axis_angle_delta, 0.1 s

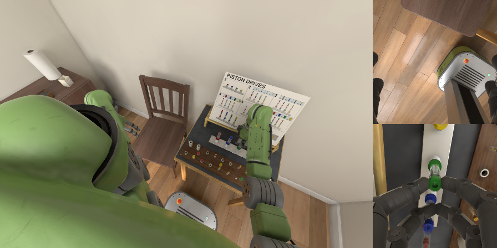R 546 -76 121, 0 0 -100, -99 -15 0, 9, tips 18 -12 146, 18 13 146, -18 6 147, -18 -4 147. L 259 504 185, 0 0 -100, 51 -86 0, 126, tips 18 74 147, 18 -74 147, -18 -74 147, -18 74 147. Base. Camera 95 34 827, 49 26 -84, 47 -88 0

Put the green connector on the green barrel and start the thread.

right position: 0.9 -0.1 -0.1; rotation: 0.00 0.00 -1.00 28.5; gripper: 0.0; thumb: 0.0 1.5 -0.7; index: 0.0 -2.2 -1.1; middle: 0.0 -2.4 -1.4; ring: 0.0 2.4 -1.4
left position: 0.0 0.0 0.0; rotation: -0.73 0.68 0.04 0.1
base: 0.0 0.0 0.0
